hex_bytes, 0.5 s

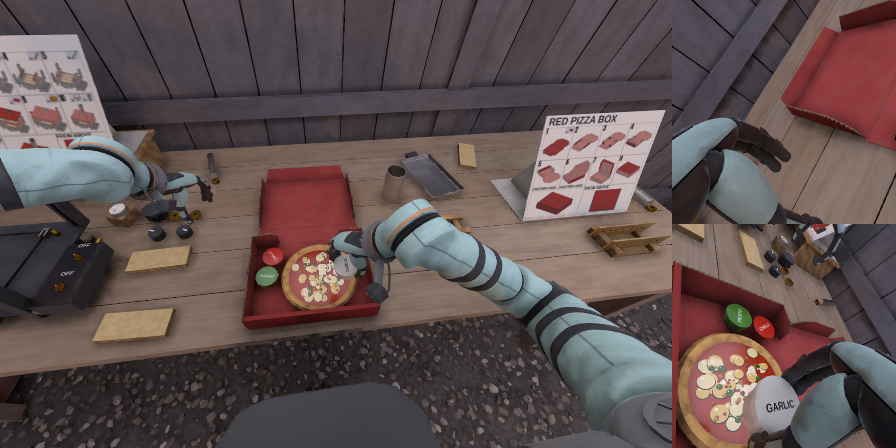R 28 434 248, 1 100 0, -76 1 65, 38, tips 13 12 104, 17 64 105, 4 62 105. L -293 407 373, 0 100 0, -23 0 -97, 54, tips 13 -6 104, 18 -73 105, 3 -72 105. Base. Head -8 44. Camera 553, 1 77 63, 100 -2 0

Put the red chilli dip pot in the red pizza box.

C9AB938A77FD809486B597F87E580E80380C8067FA80D8067F8804801800800800529800800800800800800800800800800800800800800
